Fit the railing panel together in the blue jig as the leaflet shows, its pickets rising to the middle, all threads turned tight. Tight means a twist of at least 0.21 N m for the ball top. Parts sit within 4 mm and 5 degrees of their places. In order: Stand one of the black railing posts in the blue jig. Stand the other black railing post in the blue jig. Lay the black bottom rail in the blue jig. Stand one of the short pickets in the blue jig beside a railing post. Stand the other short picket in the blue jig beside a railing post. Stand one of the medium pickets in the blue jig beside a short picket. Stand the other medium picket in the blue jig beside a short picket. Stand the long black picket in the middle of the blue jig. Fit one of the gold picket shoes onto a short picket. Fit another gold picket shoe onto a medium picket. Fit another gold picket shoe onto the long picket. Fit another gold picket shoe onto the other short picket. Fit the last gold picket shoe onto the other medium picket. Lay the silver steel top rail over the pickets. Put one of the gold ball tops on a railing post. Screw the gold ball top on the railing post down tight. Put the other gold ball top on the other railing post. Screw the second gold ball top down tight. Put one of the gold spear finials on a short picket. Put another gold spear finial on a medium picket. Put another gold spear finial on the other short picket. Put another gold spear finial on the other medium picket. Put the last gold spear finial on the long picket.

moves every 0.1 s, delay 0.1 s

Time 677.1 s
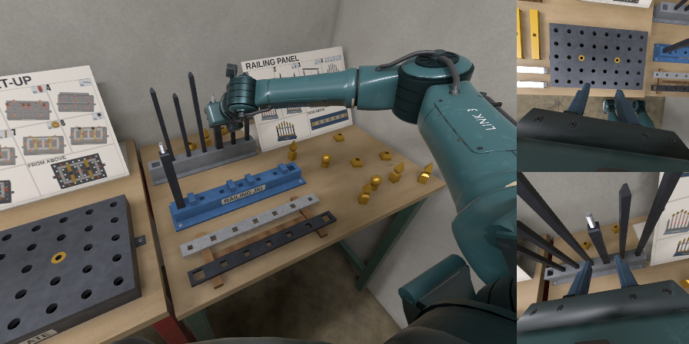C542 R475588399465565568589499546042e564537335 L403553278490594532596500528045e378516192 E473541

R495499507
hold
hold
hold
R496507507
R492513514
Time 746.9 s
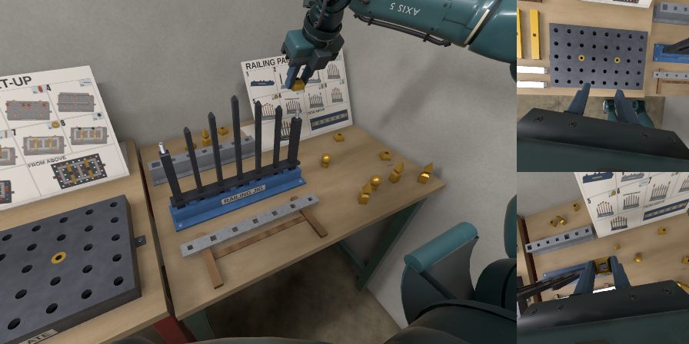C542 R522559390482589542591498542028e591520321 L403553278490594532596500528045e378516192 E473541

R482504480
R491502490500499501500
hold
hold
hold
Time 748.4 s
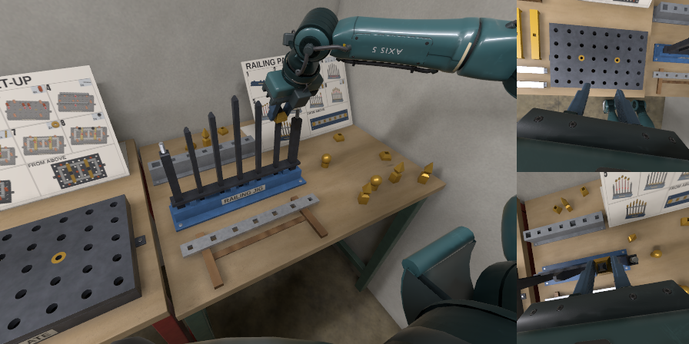C542 R514575381479587544589499546029e592524322 L403553278491594532596500528045e378516192 E473541

R500513500514500508500
R500513500515500508500
R500513500514500507509
R500518499509500504500
R500524499
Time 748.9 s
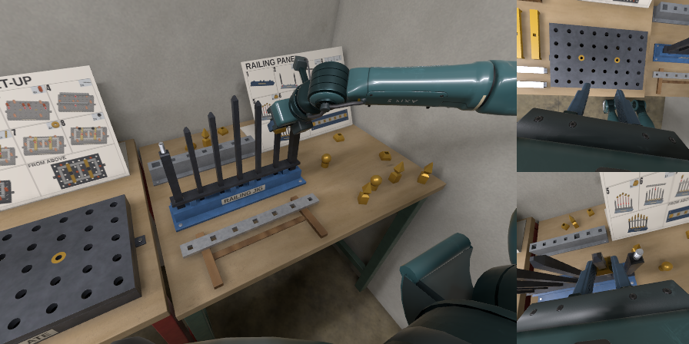C542 R513581381467570564589499546030e600531318 L403553278491594532596500528045e378516192 E473541

R500528500501500501500
R500529501
R500530500e494505505
R500530500
R500529500
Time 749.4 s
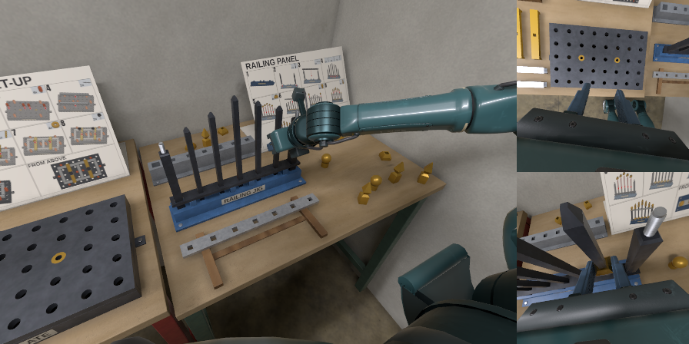C542 R513597380466568565589500546030e599536319 L403553278490594532596500528045e378516192 E473541

R501530500
R500526500
R500521500
R500512499
hold
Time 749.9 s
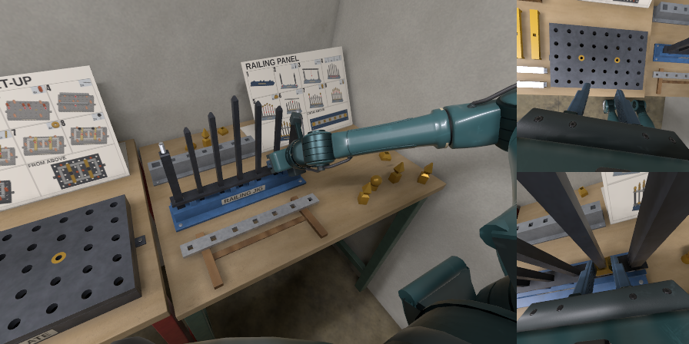C542 R513611380466569564589500546030e597541322 L403553278491594532596500528045e378516192 E473541

R500500500
hold
R500500500500500499513
hold
R500500500
hold
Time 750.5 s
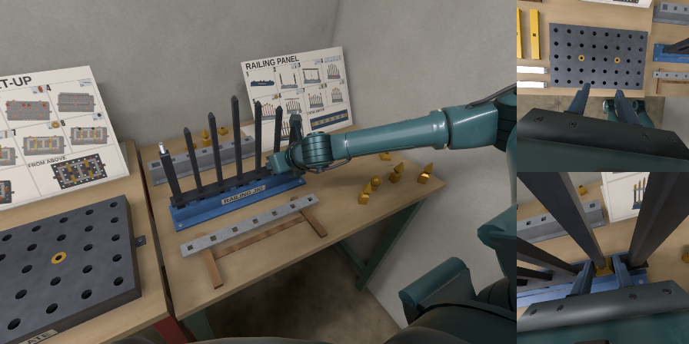C542 R513611380467569564589499546040e596542322 L403553278491594532596500528045e378516192 E473541

R501498500
R503487495
R506476489500500500509
R511473478499501500500e519491484
R519478472497503500500e524494479
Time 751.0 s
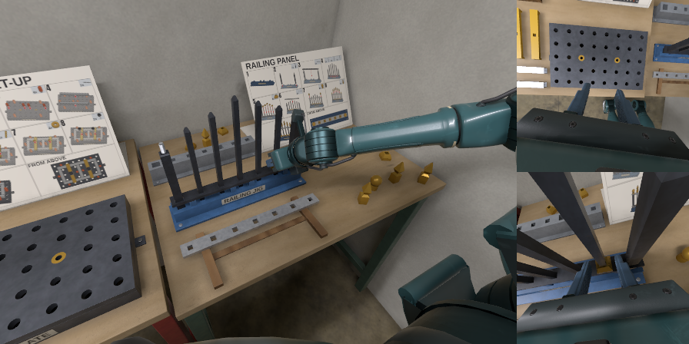C542 R515606378467569565589499546043e599540320 L403553278491594532596500528045e378516192 E473541

R533491483495506500500e527500474
R546503499494508499500e526505473
R552509512494508498500e522507474
R551508520495508498500e517505479
R551509523495508499500e512504484
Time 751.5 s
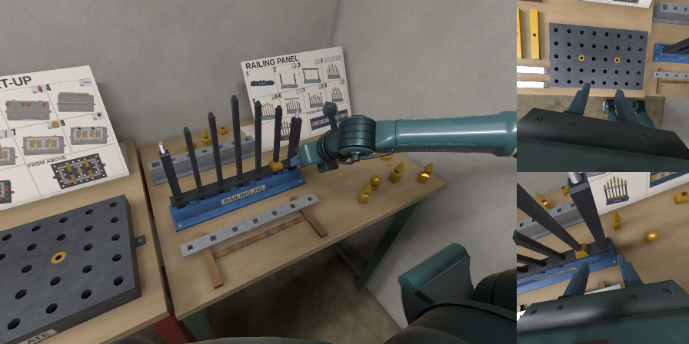C542 R533602373475574562593501536052e612540307 L403553278491594532596500528045e378516192 E473541

R550509524495507499500
R550508524495507499500
R550508524495508498500
R549508524495508498500
R549508524495508499500
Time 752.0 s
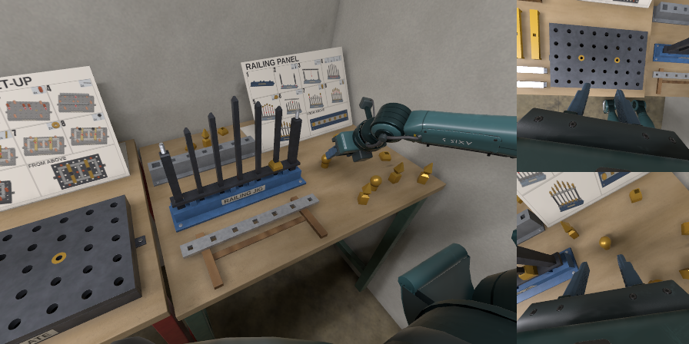C542 R560607386485580557597502523052e617542300 L403553278491594532596500528045e378516192 E473541

R550508524496508499500
R550508523496507498500
R549508523495507498500
R548508523495508499500
R548507523496508499500e485496519 Le500500499
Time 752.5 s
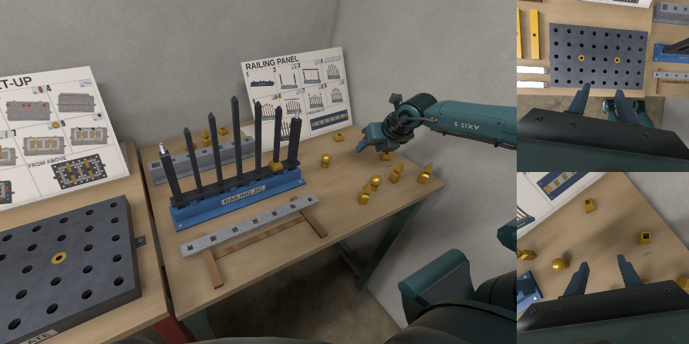C542 R587611399495586551600500509052e615542304 L403553278491594532596500528045e378516192 E473541

R546507522496507498500
R537504518497505498500
R526505512497504499500
R514502507
hold
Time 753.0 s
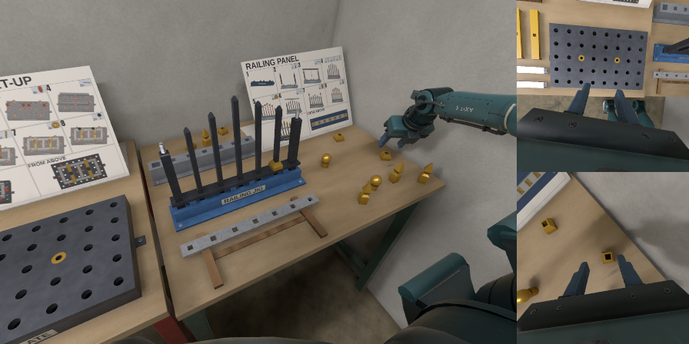C542 R608614410502589545600499498052e606542314 L403553278490594532596500528045e378516192 E473541

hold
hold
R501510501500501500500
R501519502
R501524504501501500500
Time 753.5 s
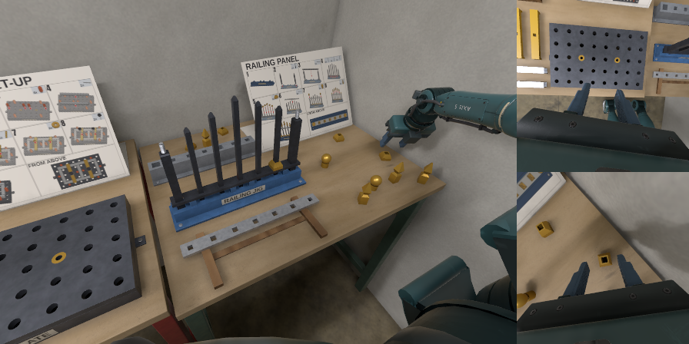C541 R610616410503590544600498497052e605542315 L403553278491594532596500528045e378516192 E473541

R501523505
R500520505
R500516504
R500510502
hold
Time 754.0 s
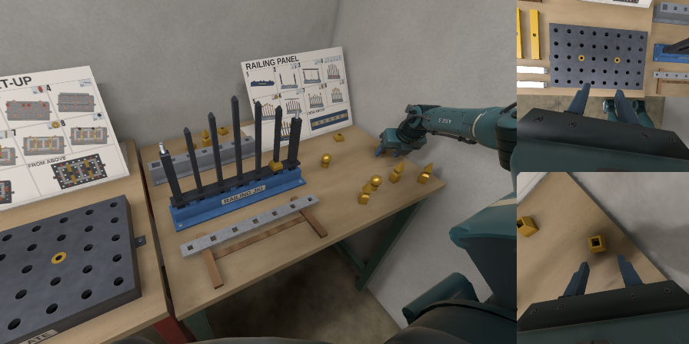C542 R610627413503589545600499496052e599548319 L403553278491594532596500528045e378516192 E473541

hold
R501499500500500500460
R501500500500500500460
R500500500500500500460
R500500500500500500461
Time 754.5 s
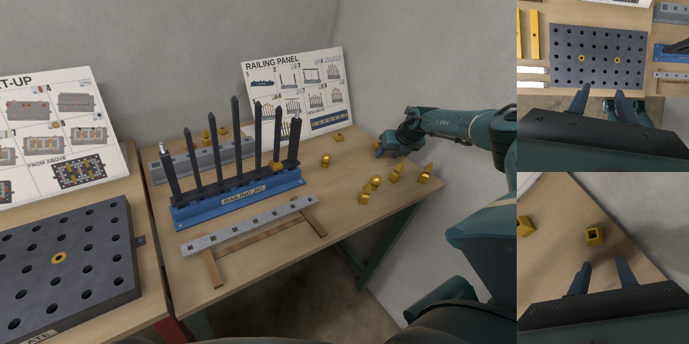C542 R610628413503589545600499496039e599549319 L403553278491594532596500528045e378516192 E473541

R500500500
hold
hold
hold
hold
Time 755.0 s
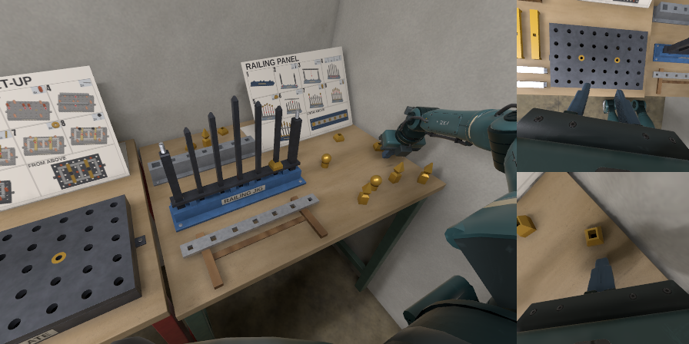C542 R610628413503589545600499496000e599549320 L403553278491594532596500528045e378516192 E473541

hold
R499493506506501499540
R499485512512501499540
R499478516517501499540
R498477517519501498540
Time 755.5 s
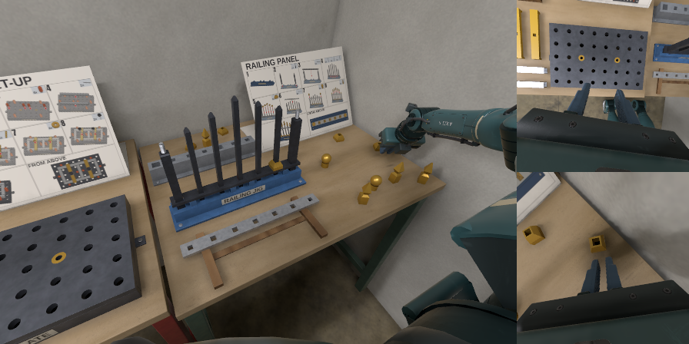C542 R610624416504583555600498495016e601547318 L403553278491594532596500528045e378516192 E473541

R497481514516501499500
R498486510512501500500e506499494
R499492505e504502496
R500497501502500500500
hold
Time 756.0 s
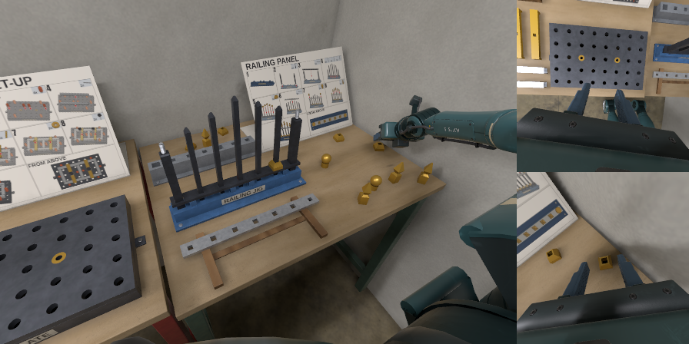C542 R608616422506569572600499493052e605545314 L403553278491594532596500528045e378516192 E473541

hold
R501508504501500500500
R501516508
R501521510
R501520510
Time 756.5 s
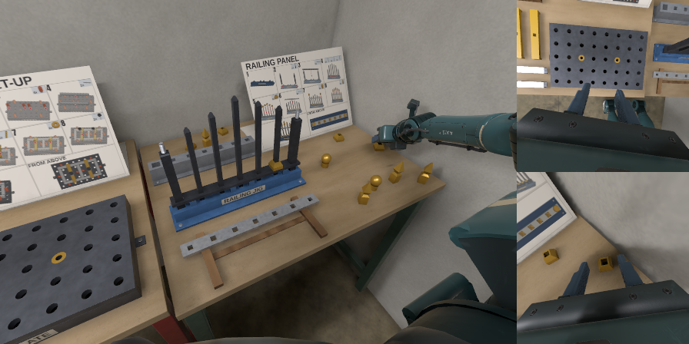C542 R608621424505569573600499494052e603548316 L403553278491594532596500528045e378516192 E473541

R501517509
R501514507
R501508504
hold
R500500500
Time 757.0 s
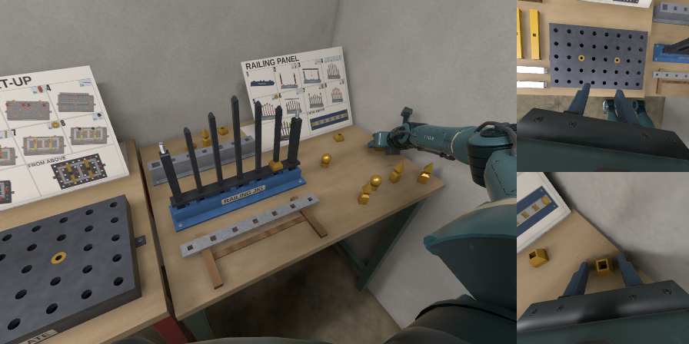C542 R609628427505569573600499494052e596557320 L403553278491594532596500528045e378516192 E473541

hold
hold
R500500500500500500460
R500499500500500500460
R501500500500500500460
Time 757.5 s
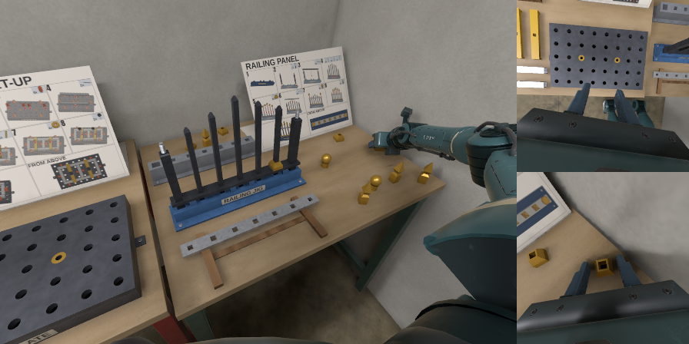C542 R609628427505569573600499494044e596557321 L403553278491594532596500528045e378516192 E473541

R501500500500500500460
hold
hold
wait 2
R499487500
R498475499
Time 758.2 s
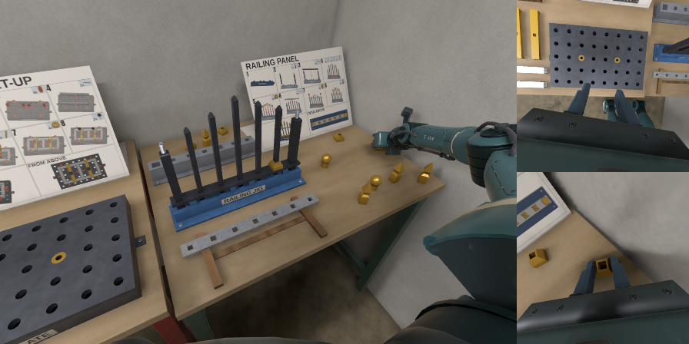C542 R609627427505569572600499494028e596557320 L403553278491594532596500528045e378516192 E473541

R491469498500499500500
R480471497500498500500
R466476496500496500500
R455481495500495500500
R449483496500495500500
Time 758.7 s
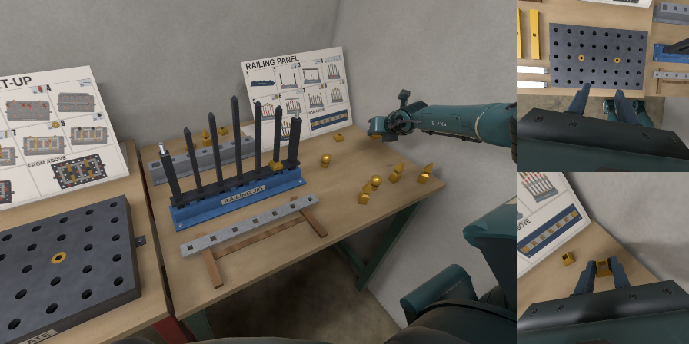C542 R598613426503568573600499498028e602545317 L403553278491594532596500528045e378516192 E473541

R448482496500494500500
R448480495500494500500
R451478493500494500500
R453474492500494500500
R457469491500494501500
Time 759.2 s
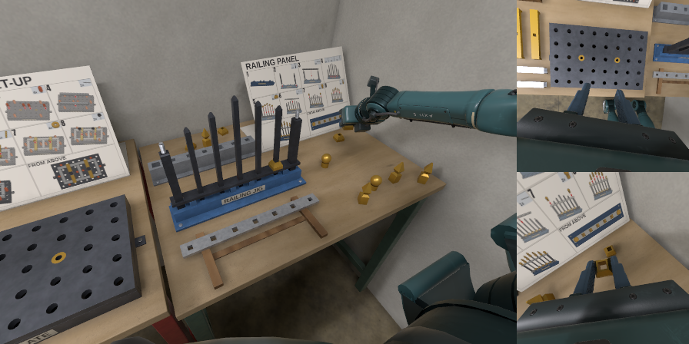C542 R571602422495568573600498508028e602540317 L403553278491594532596500528045e378516192 E473541

R461463490500494500500
R467460489500494500500
R470457488500494500500
R473456487500495500500
R473455487499495500500
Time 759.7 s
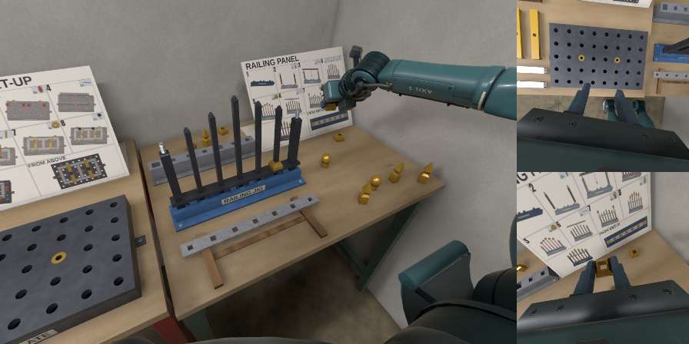C542 R552581417488568572598498519028e603535316 L403553278490594532596500528045e378516192 E473541

R473456487499494500500
R471456485500494501500e496485501
R470459483500494501500e495484501
R466466478500494500500
R463474473500494500500
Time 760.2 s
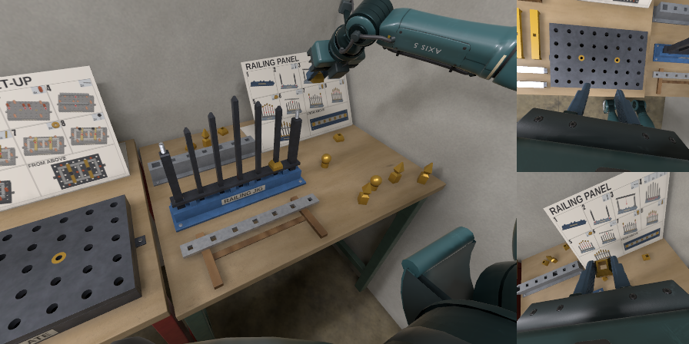C541 R537558408480568570596499529028e601529316 L403553278491594532596500528045e378516192 E473541

R461485469500494500500
R460494466500494500500
R460501464500494500500e494493503
R460505463500494500500e492492504
R462506463499494500500e489493506
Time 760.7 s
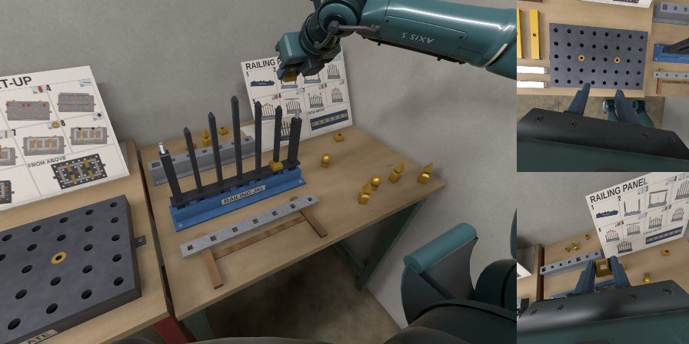C542 R516553390473568568592498539028e598525318 L403553278491594532596500528045e378516192 E473541

R464507466499495500500e488494507
R471505473500496500500e489494506
R480504481500497500500
R489501490
hold
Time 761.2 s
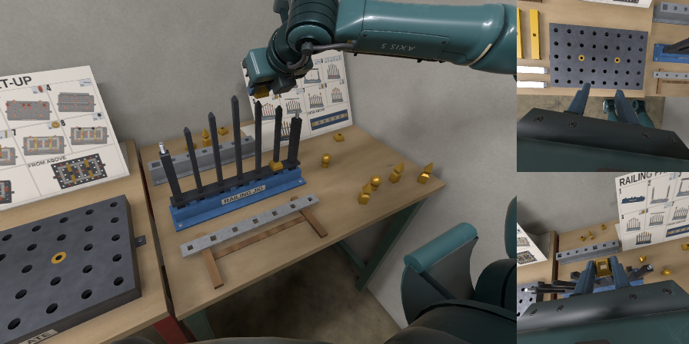C542 R501555375468568566589498546028e592521321 L403553278491594532596500528045e378516192 E473541

hold
hold
hold
R500506501
R501512501500499501500
R501514500
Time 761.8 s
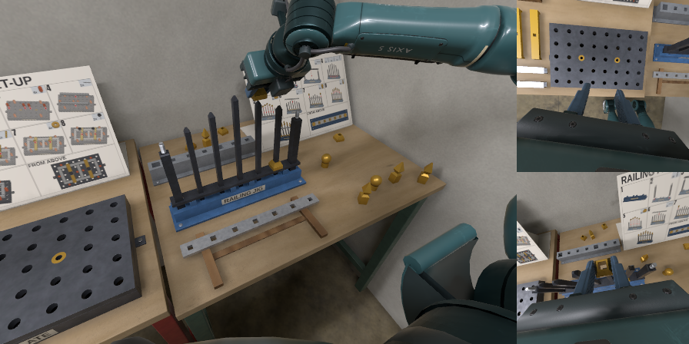C542 R501557375467568565589499546028e592521321 L403553278491594532596500528045e378516192 E473541

R501515500
R500520500
R500526500
R500529500
R500529500
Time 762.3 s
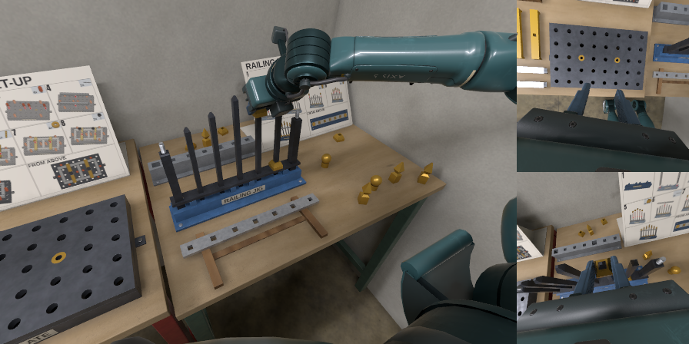C542 R501568375466568565588500547028e593526322 L403553278491594532596500528045e378516192 E473541

R500530500e497507503
R500530500
R499529500501500500500
R500530500
R500530499500500500500
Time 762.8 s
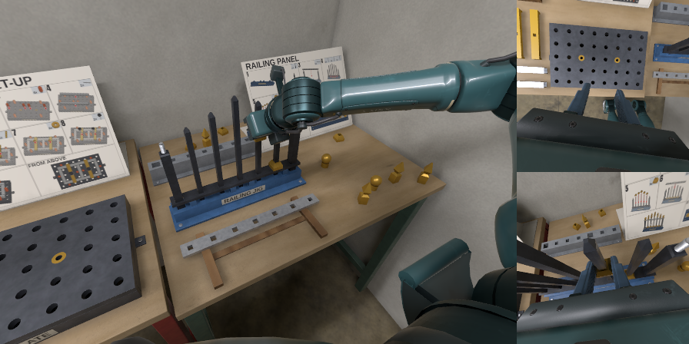C542 R501584375466568565588499547028e592531324 L403553278491594532596500528045e378516192 E473541

R500530500
R500530500e495509504
R500530500e494510504
R501529500e496511503
R500529500e494511504
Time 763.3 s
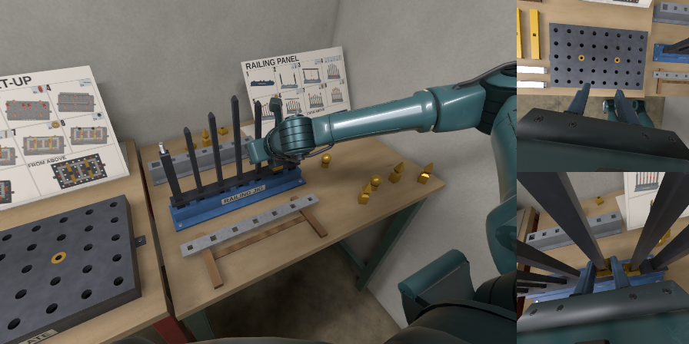C542 R501600375466568565588500547028e590536326 L403553278491594532596500528045e378515192 E473541

R500526500
R500522499
R500513499
R500504500
hold
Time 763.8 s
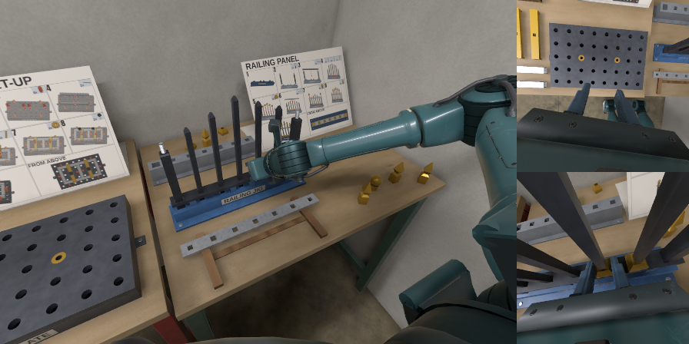C542 R501611375465568565588500547028e587542327 L403553278491594532596500528045e378516192 E473541

hold
R500500500500500500514
hold
hold
hold
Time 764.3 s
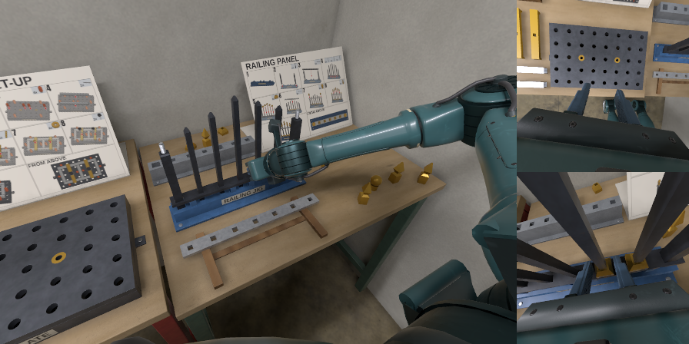C542 R501611375465568565588500547042e587542327 L403553278491594532596500528045e378516192 E473541

hold
hold
R502494498
R504483493
R505471490
R505464489
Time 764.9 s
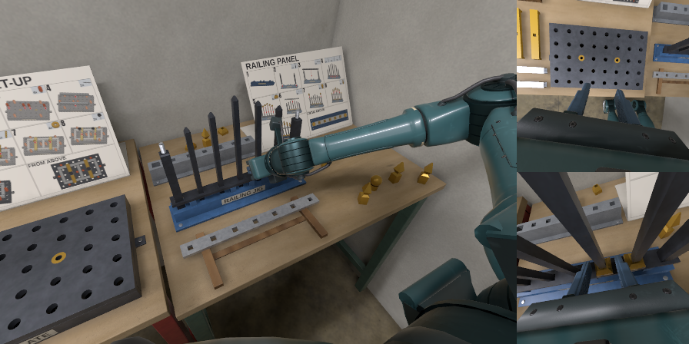C542 R501608373465568565588500547042e589541326 L403553278491594532596500528045e378516192 E473541

R504458492e513482491
R502453496e507480493
R501450499e507480493
R500449501
R500451501
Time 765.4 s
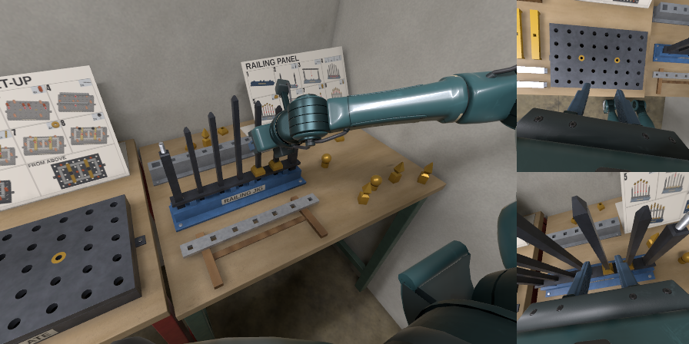C542 R503584370466567565588500547042e595532322 L403553278490594532596500528045e378516192 E473541

R499452500
R500460500
R500470500e499486497
R500481501e499490498
hold
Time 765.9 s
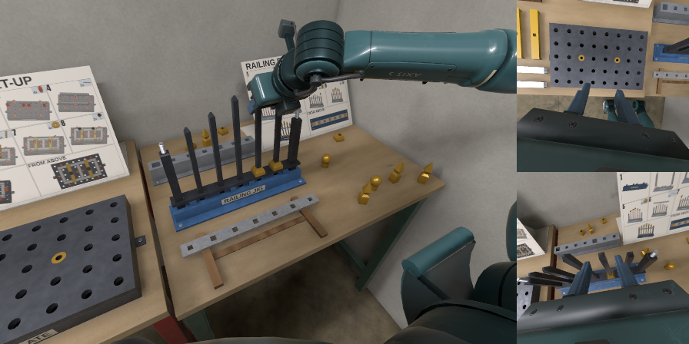C542 R503562370466568565589499546042e596525320 L403553278491594532596500528045e378516192 E473541

hold
hold
hold
R500499500 L500499500
R500495500e499495500 L500495500e500496500
R500487500e499487500 L500487500e500488500
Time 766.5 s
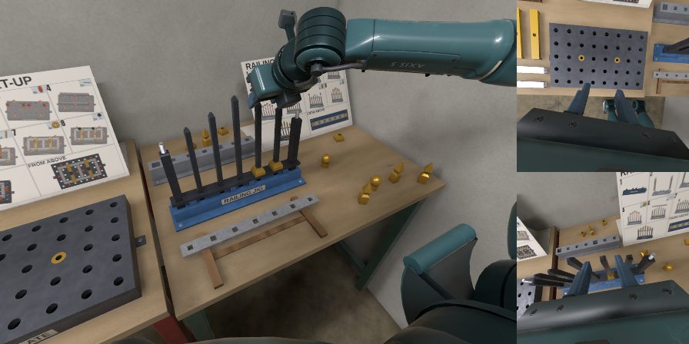C542 R503559371466568566589499546042e596524320 L403553278491594532596500528045e378516192 E473541

R500479499e499481501 L500479500e500481500
R500475499e499478500 L500475500e500477501
R500476500e499477500 L500476500e500477500
R500478501e499478500 L500478500e500478500
R500483500e500480501 L500483500e500480500
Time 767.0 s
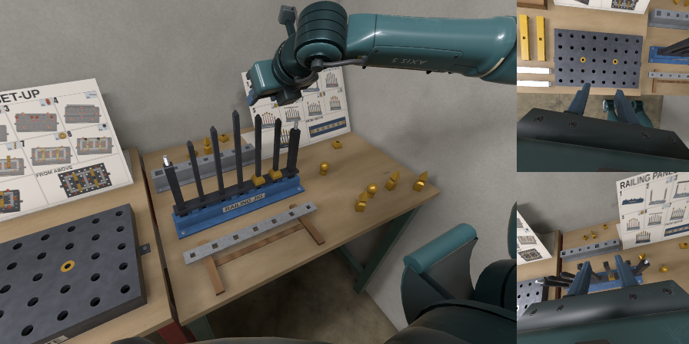C542 R503558371466567566589499546042e596523320 L403551278490594532596500528045e378515192 E473541

R500491500e500487501 L500491500e499487500
R500498500
hold
hold
hold
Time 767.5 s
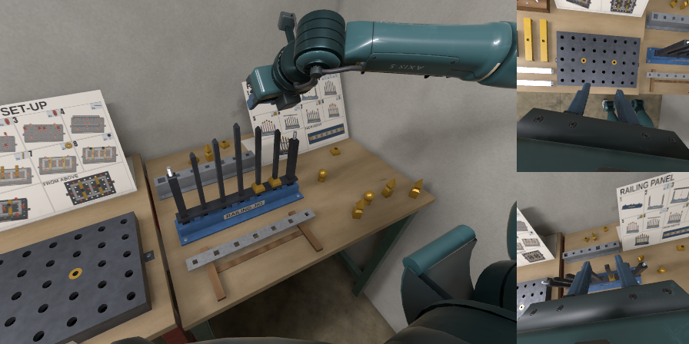C542 R503560371466568566589499546042e596524320 L403554278491594532596500528045e378516192 E473541

hold
B500498500
B502492500
B503485500
B505479500
B506473500
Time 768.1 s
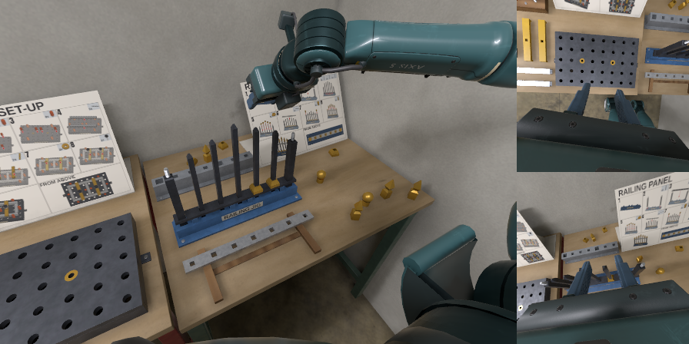C541 R503560371466567566589499546042e596524320 L403553278491594532596500528045e378516192 E473541

B507469500
B507467500
B507466499
B507466499
B506469500
